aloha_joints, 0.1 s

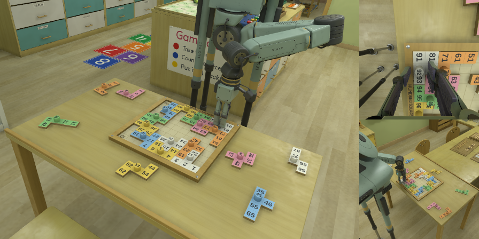R joints -87 106 89 143 79 79 -133, 511 75 35, 0 0 -100, 98 -19 0, 40. Torso joints 550. Base. Camera 1390 178 603, -79 -24 -56, -34 94 8
[-1.522, 1.842, 1.546, 2.490, 1.380, 1.370, -2.328, 0.33, 0.550, 0.000, 0.000, 0.000]

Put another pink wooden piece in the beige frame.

[-1.523, 1.843, 1.542, 2.490, 1.375, 1.372, -2.327, 0.33, 0.550, 0.000, 0.000, 0.000]
